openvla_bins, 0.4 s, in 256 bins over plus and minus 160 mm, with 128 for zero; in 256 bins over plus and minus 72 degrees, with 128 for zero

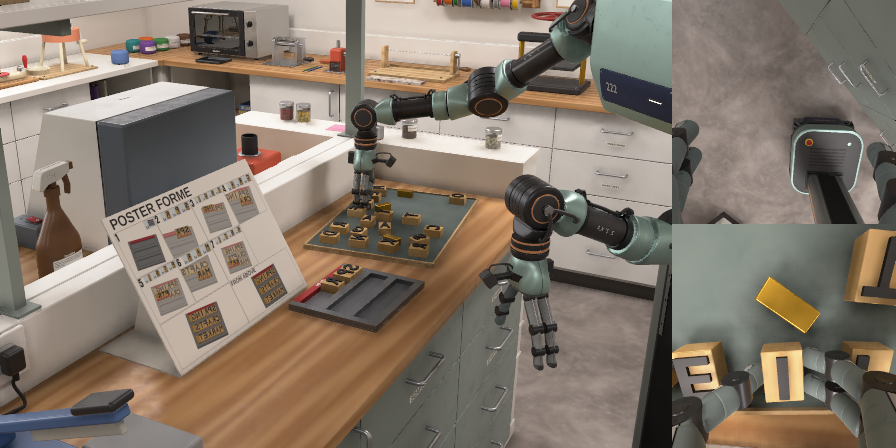R 77 -62 2203, 0 94 35, -32 34 -89, 26, tips 0 -22 145, 12 20 147, -12 21 147. L 303 184 1344, 0 93 36, -29 -34 89, 126, tips 0 75 145, 12 -74 147, -12 -74 147. Base. Camera 760, 0 -93 -36

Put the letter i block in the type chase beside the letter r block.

128 109 121 128 128 128 22 128 128 128 128 127 128 128 127 128 128 128 128 128 128 128 255 128 128 128 128 128 128 128 128 128 128 128 128
